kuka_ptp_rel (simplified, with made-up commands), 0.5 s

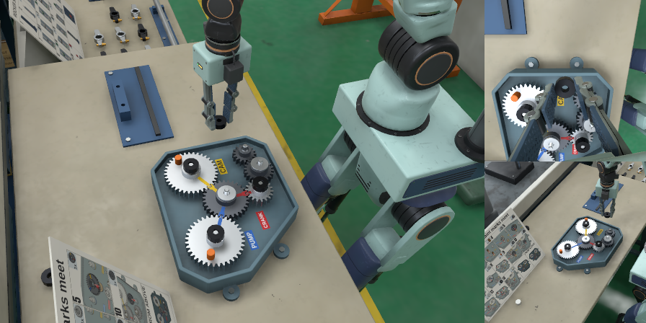R joints 1 15 -23 130 9 36 -135, 356 -136 128, -1 -1 -100, -97 -25 1, 31. Torso joints 405. Base. Camera 605 551 828, -27 -60 -75, -94 34 7

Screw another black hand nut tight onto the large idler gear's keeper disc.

PTP_REL {A1 -9.89, A2 -0.79, A3 9.45, A4 0.11, A5 -4.00, A6 -0.49, A7 1.11}
GRIP(18.3)
